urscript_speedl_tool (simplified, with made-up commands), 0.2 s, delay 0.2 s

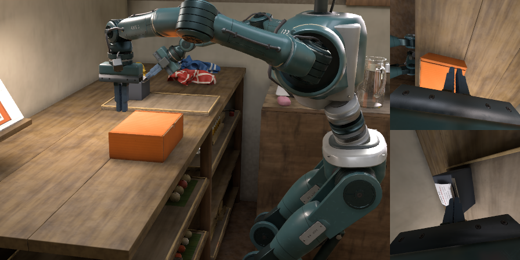R -181 446 2189, -75 65 15, 63 76 -13, 0. L -199 390 1472, -1 100 -1, -98 0 19, 5. Base. Camera 552, 0 30 96, 100 -1 0

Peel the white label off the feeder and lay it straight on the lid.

right: speedl(in_tool([0.000, 0.000, 0.000, 0.00, 0.00, 0.00]), a=5)
right: rq_move(254)
left: speedl(in_tool([0.000, 0.000, 0.000, 0.00, 0.00, 0.00]), a=5)
left: rq_move(237)
set_base([0.000, 0.000, 0.00])
